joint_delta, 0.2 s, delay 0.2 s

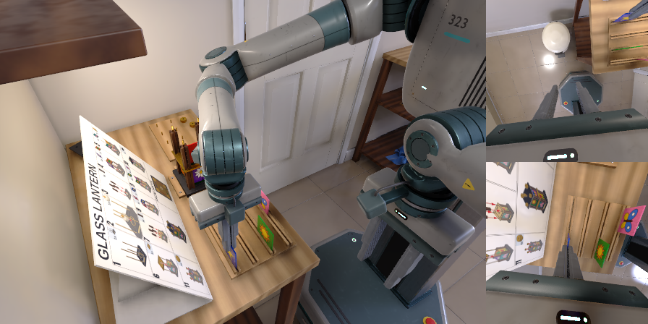R joints 68 24 -79 98 70 -94 159, 588 -73 76, 0 0 -100, -100 -5 0, 2. L joints 88 38 -94 138 85 -88 104, 407 142 178, 0 0 -100, 6 -100 0, 46. Torso joints 755. Base. Camera 719 265 630, -33 -67 -66, -90 45 -1

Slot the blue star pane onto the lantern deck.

R559513530534566448519498 L500500500500501500500500 B500500500
